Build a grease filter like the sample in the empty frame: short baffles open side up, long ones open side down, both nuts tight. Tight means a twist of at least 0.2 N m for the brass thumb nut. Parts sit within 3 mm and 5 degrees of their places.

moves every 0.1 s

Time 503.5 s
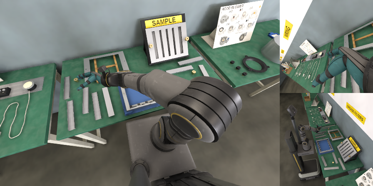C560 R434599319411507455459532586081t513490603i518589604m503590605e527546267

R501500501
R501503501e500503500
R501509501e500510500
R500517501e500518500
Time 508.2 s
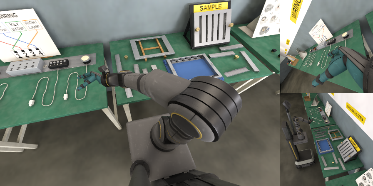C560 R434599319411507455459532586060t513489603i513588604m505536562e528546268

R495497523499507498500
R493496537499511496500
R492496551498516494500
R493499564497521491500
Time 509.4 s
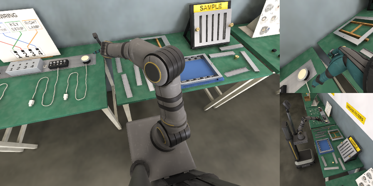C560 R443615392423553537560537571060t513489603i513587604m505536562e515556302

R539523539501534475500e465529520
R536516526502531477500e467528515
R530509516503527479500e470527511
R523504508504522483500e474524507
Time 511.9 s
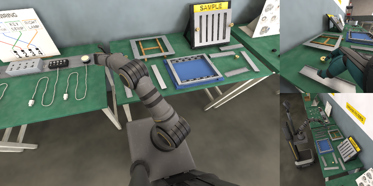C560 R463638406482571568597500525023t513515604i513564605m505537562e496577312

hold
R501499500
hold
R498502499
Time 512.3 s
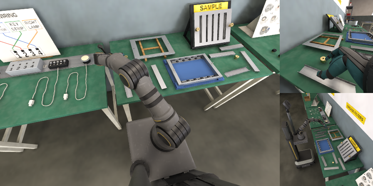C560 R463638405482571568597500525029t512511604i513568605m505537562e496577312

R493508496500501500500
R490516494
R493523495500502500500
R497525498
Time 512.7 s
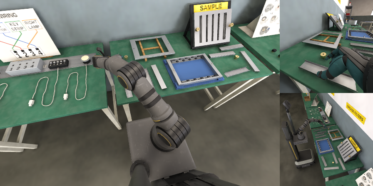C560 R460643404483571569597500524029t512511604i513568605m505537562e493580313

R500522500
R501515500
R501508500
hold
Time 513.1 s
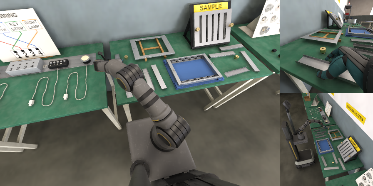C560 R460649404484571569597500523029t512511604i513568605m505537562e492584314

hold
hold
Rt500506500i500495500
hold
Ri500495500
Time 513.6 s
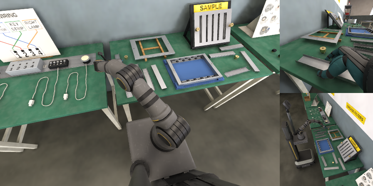C560 R460649404484571569597500523024t512514604i513565605m505537562e492584314

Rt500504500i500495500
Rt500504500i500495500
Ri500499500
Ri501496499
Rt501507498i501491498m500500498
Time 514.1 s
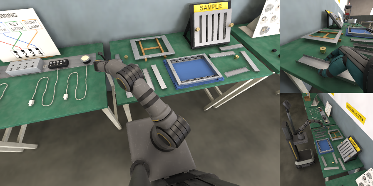C560 R460649404484571569597500523020t512517605i513563605m505537562e492584314

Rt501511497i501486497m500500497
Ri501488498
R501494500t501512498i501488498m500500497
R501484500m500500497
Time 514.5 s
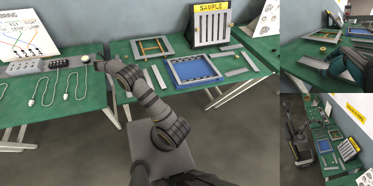C560 R460649404484571569597500523019t513517604i512561605m505537559e492584314

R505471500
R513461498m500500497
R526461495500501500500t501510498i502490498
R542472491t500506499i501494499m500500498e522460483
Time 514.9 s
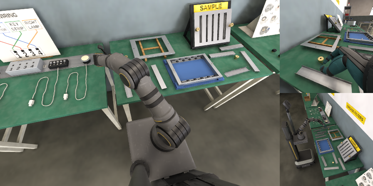C560 R465636403484571569597500523001t514529602i514549603m505537555e496575311

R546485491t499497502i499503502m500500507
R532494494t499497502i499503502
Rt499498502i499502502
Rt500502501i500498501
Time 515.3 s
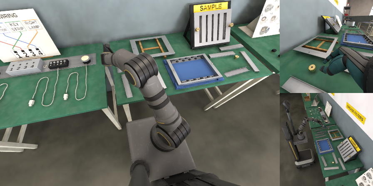C560 R475633401484571569597500523004t513528604i513551605m505537562e502566307

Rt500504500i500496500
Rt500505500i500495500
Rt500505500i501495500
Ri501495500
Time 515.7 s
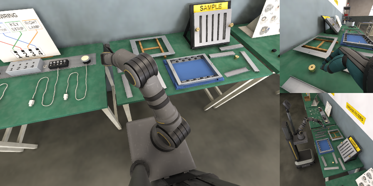C560 R475634401484571569597500522000t513533604i514546606m505537562e502566307

R498499501t500496500i500503500
R488500503t500489500i499511500
R477501505500499500500t500484500i499517500
R466505507t500481500i499520500
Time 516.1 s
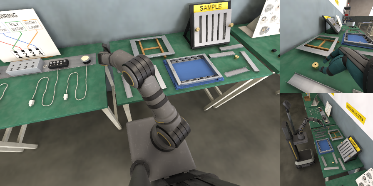C560 R471634401484571569597500523008t513525605i513554606m505537562e500569308

R464509508500498500500
R471515506t500491500
R482517504
R492512502i500501500
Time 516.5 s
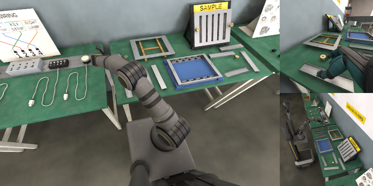C560 R460639404483571568597500524029t513511605i513568606m505537562e494578312

hold
hold
hold
R501500500
R501507500
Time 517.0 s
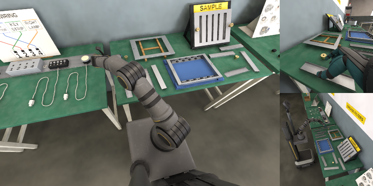C560 R459640404483571569597500524030t513510605i513568606m505537562e494579312

R501514500500500501500
R501519500
R501520500
R501518500
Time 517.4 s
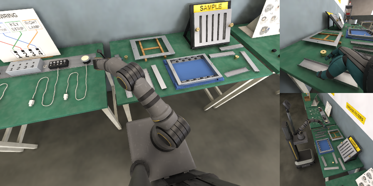C560 R459646404483571569597500524030t513510605i513568606m505537562e493582313

R501513500
R501507500
hold
hold
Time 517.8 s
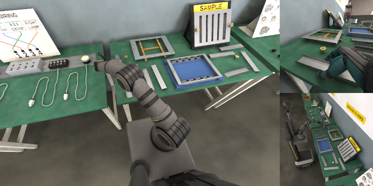C560 R459650404482571569597500524030t513510605i513568606m505537562e492583313

hold
Rt500505500i500495500
hold
Rt500505500i500495500
Rt500505500i500493500
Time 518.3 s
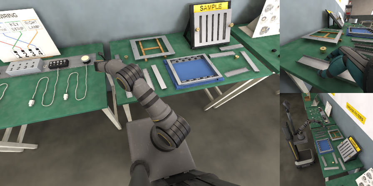C560 R459650404482571569597500524023t513515605i513563606m505537562e492583313

Rt500504500
Rt500504500i500498500
Rt500504499i500494498
Rt500508498i501490497m500500498
Rt501512497i502486496m500500497
Ri502487497
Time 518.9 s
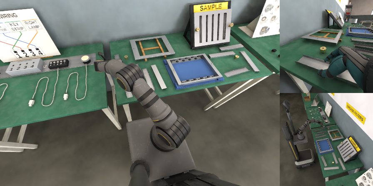C560 R459650404482571569597500524020t513516604i513560605m505537562e492583313

Rt501513498m500500497
Rm500500497
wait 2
Rm500500497
R501498500
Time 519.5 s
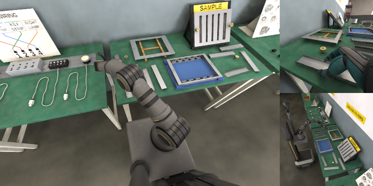C560 R459650404482571569597500524020t513516604i513560605m505537557e492583313

R501488500
R502477500m500500498
R509465498
R519459496
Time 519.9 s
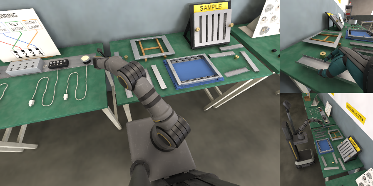C560 R461641403482571569597501525020t513516604i513560605m505537553e494579312

R536466493
R550479490
R559491488501501500500e526465481
R561497487e524470480
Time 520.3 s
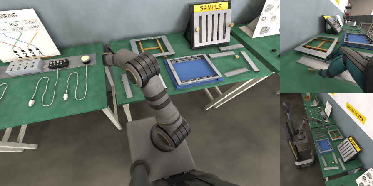C560 R476634400482570569597500525020t513516604i513560605m505537553e503565306

R561499487
R562500488
R562500488500501500500
R561500487
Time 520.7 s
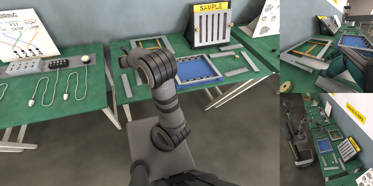C560 R501633395482569570597500524020t513516605i513560605m505537553e512556300

R561500487
R562500487500501500500
R561500488
R561500488500501500500
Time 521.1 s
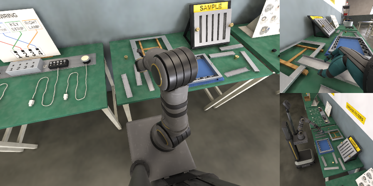C560 R524633390483569570597501523020t513516605i513560605m505537553e521551294

R561500488
R561500487500501500500
R561500487
R560500487500501500500
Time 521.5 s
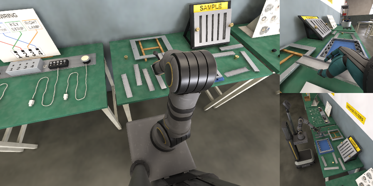C560 R546633386483569571597501523020t513516605i513560605m505537553e528548289

R559500487t502513498i501488498m500501499
R557501488501501500500
R551505490
R542510492
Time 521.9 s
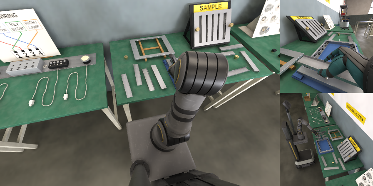C560 R566634381484568571598501522020t513517605i513560606m505538552e533548288

R528514494
R516515497
R506511499
R502505500
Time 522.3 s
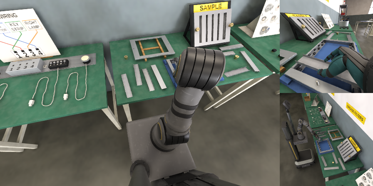C560 R572639380484568571598501522020t513517605i513560606m505538552e534549293

hold
hold
hold
R502507502
R503514503499500500500
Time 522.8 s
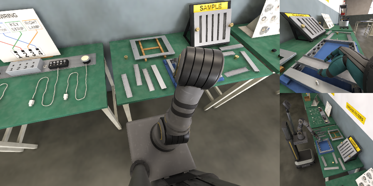C560 R572641380484568571598500522020t513517605i513560606m505538552e534549294

R503516503
R501512502
R501507499
R501505498499499500500
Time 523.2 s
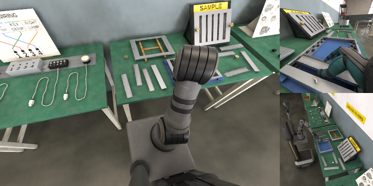C560 R573645380484569571598501522020t513517605i513560606m505538552e535551298

R500505499498500500500
R500505500497500499500
R500504501497500499500
hold
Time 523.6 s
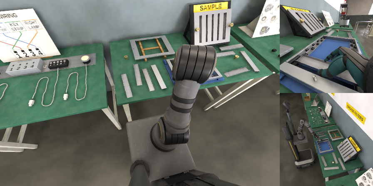C560 R573647380484571568598501522020t513517605i513560606m505538552e534552299

hold
R500500500t500512497
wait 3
Rt500506499i501494499
Rt500500501i500500501
Rt500499500i500501500
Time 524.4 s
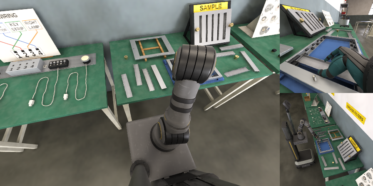C560 R573647380484571568598501522021t513516604i513561606m505538552e534552299

Rt500499500i500502500
Rt500498499i500502499
Rt500498500
Rt500497500
Ri500501500
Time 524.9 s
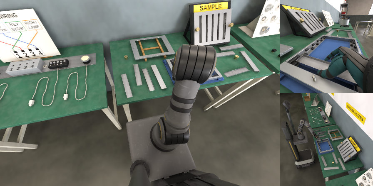C560 R573647380484571568598501522024t513514604i512563605m505538552e534552299

R500495501t500497500
R501485501
R496473501
R485465500501500500500t500501500i500501500m500499504
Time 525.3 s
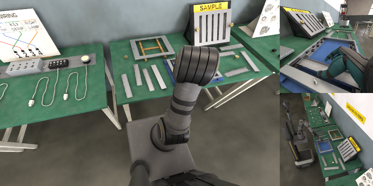C560 R573642380484571568598501522027t513512604i512564605m505538552e534550295

R469469500501499500500t500502500m500500505
R454480501m500500506
R444492501501499500500m500500505
R441498500501499500500t499501500i500499500m500500504
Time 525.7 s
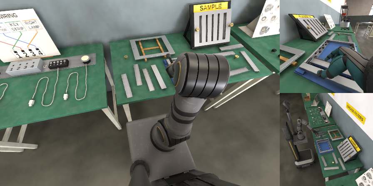C560 R558634380484570569597500523025t513514604i512565605m505537559e532547286

R440500498501499501500m500499504
R440500496501499501500
R440500493501499501500t500501500
R441500489501499500500
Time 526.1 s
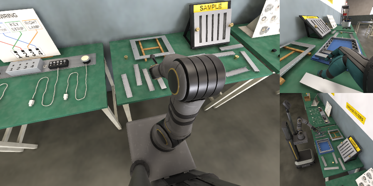C560 R538633379482569570597500524024t512514604i512564605m505536562e528547284

R443500485501499500500
R444500481501499500500
R445500478501498501500
R446501475
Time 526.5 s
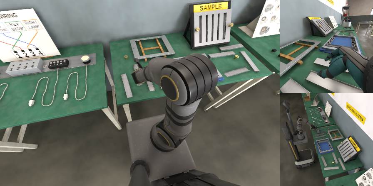C560 R514633372481568571597500525023t513515604i512564605m505536562e525547283

R448500472501499501500
R448500470501499500500
R450500469501499500500
R451501469501499500500
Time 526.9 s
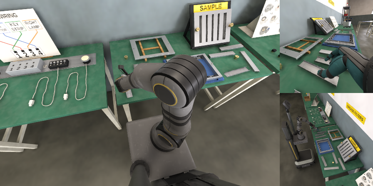C560 R495633361480567572596500527023t513515604i512564605m505536562e520548283

R455504472
R461508475501499501500
R471513482
R482516489
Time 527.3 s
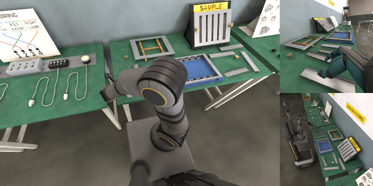C560 R480636352479566572596500527023t513515604i512564605m505536562e513550284

R491514495
R497509498
hold
hold
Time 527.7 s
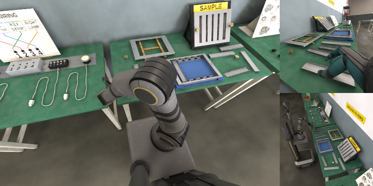C560 R478640350479566572596500527023t513515604i512564605m505536562e509552286

hold
R502506503500499500500t500497500i500503500e495502500
R503514505t500495500i500505500e490505503
R504520505
R503521504499499500500
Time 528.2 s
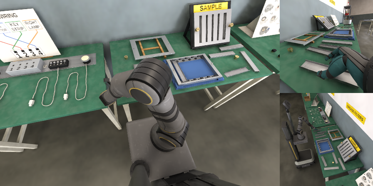C560 R478644351479566572596500528028t512511604i512568605m505536562e506553287

R502518502t500499500
R501514501
hold
R501503501
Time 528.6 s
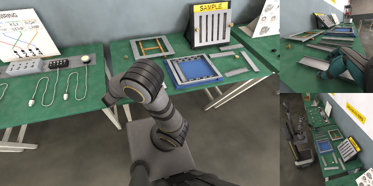C560 R479650352478566572596500529030t512510604i512569605m505536562e503556289

hold
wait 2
Rt500506500i500495500
hold
Ri500495500
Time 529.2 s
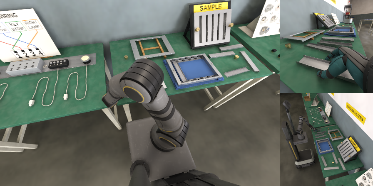C560 R479650352478566572596500529027t512512604i512566605m505536562e503556289

Rt500504500i500495500
Rt500504500i500494500
Rt500504500i500497500
Rt500502499i500497499
Rt501506499i501492499m500500498
Rt501511498i502487497m500500497
Rt501512498
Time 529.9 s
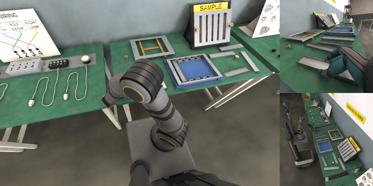C560 R479650352478566572596500529020t513517604i513561605m505536561e503556289

R501493500t501513497i502487497m500500497
R501483500m500500497
R505470503
R512460508500501500500m500500497
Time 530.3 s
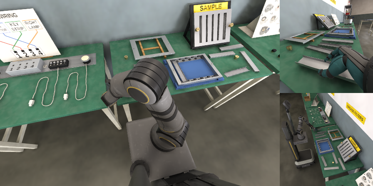C560 R479646352478566572596500529019t512517604i513560605m505536558e507553287

R524461516
R537473526501501500500
R547486532501501500500m500500498
R552495535
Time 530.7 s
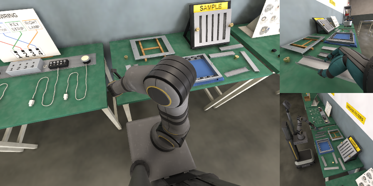C560 R491634360479566572596500528019t512517604i513560605m505536555e518548283

R553498535501501500500
R554500535501502500500t502513498m500501499
R554500534
R556500531
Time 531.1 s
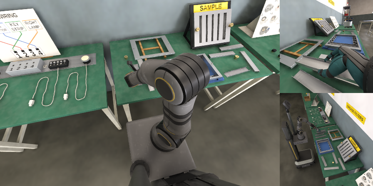C560 R510634373480565573596500526019t513517604i513560605m505537553e523548285

R558500528500501500500
R559500525
R560500521501502500500
R561500517
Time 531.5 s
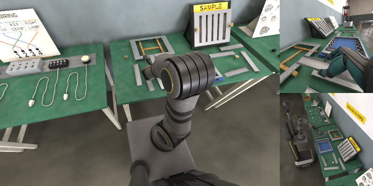C560 R531634382481565573597500525020t513517604i513560605m505537553e526548287

R563499512
R563499507501501500500
R564500502
R563500499501502500500
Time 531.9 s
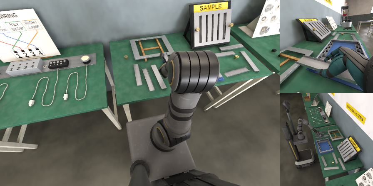C560 R554633385482564574597500524020t513517604i513560605m505537553e530548290

R563501497
R561502496
R555508495500501500500
R545515496
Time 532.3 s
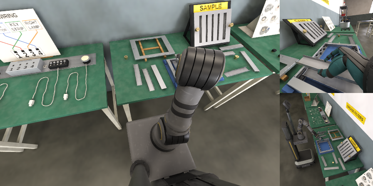C560 R577635384483564575597500523020t513517604i513560605m505537553e535550294

R531520497
R517521499
R507517500
R502510500
